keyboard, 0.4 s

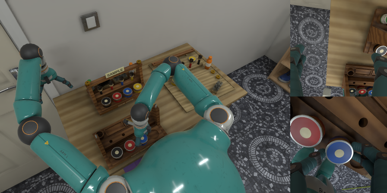R -23 864 415, 2 100 1, 33 -2 94, 47, tips 0 -32 145, 12 32 146, -12 32 146. L -428 700 571, 1 100 0, 82 0 58, 126, tips 0 75 145, 12 -74 147, -12 -74 147. Base. Camera 924, -1 79 61, 100 1 0

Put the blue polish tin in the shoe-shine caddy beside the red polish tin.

R> r3 z5 thumb 0 -15 3 index 0 14 2 middle 0 14 2
